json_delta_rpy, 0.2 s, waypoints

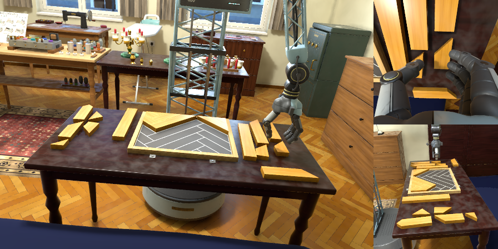R 571 375 81, -1 -2 -100, 1 100 -2, 57, tips 0 -41 176, 30 39 178, 0 39 178, -30 39 178. Camera 1653 -26 612, -90 0 -43, -4 100 8

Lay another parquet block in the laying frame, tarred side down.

{"arm": {"position": {"x": 4.5, "y": 17.9, "z": -2.0}, "rotation": {"roll": 1.2, "pitch": -0.4, "yaw": 1.4}, "grip": 0.37, "thumb": {"thumb_x": 0.0, "thumb_y": 1.7, "thumb_z": -0.7}, "index": {"index_x": 0.0, "index_y": -0.7, "index_z": 0.0}, "middle": {"middle_x": 0.0, "middle_y": -1.0, "middle_z": 0.0}, "ring": {"ring_x": 0.0, "ring_y": -1.1, "ring_z": 0.0}}}
